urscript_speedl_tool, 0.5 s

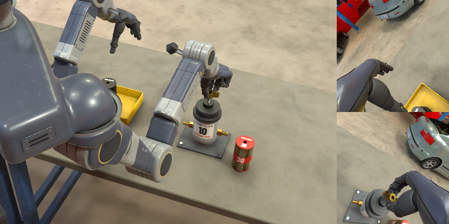R 157 940 1133, 0 100 0, 57 0 82, 13, tips 15 32 124, 24 59 125, 6 61 126, -10 43 56, -22 42 51. L -103 901 1323, 0 100 0, -67 0 -75, 96, tips 16 11 124, 21 -102 126, 4 -105 125, -13 -105 122, -28 -103 103. Base. Camera 1145, 2 67 74, 100 -4 0

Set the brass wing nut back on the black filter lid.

speedl(in_tool([0.000, -0.003, 0.018, 0.00, 0.00, 0.00]), a=5) # right
rq_move(255) # right
set_thumb([0.000, 0.000, 0.000]) # right
set_index([0.000, 0.000, 0.000]) # right
set_middle([0.000, 0.000, 0.000]) # right
set_ring([0.000, 0.000, 0.000]) # right
set_little([0.000, 0.000, 0.000]) # right
speedl(in_tool([0.000, 0.000, 0.001, 0.00, 0.00, 0.00]), a=5) # left
rq_move(0) # left
set_thumb([0.000, 0.000, 0.000]) # left
set_index([0.000, 0.000, 0.000]) # left
set_middle([0.000, 0.000, 0.000]) # left
set_ring([0.000, 0.000, 0.000]) # left
set_little([0.000, 0.000, 0.000]) # left
set_base([0.000, 0.000, 0.000])
